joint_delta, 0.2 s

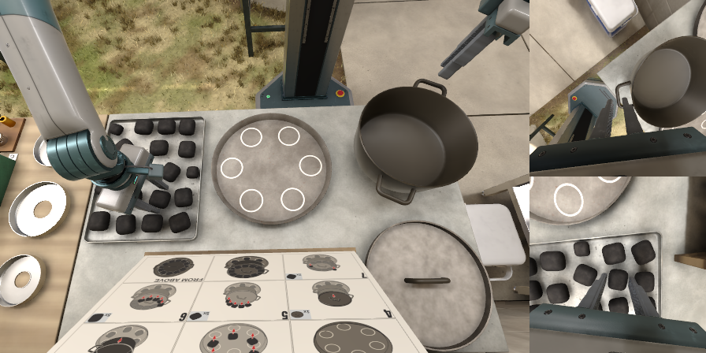R joints -66 134 30 79 119 -55 -61, 653 -488 830, 0 0 -100, 97 -25 0, 51. L joints 101 56 -93 140 -80 81 -34, 407 206 966, 0 -14 -99, 88 -47 7, 22. Torso joints 656. Camera 824 -205 1426, -34 -2 -94, 2 100 -3

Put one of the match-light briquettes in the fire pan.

R500500500500500500500482
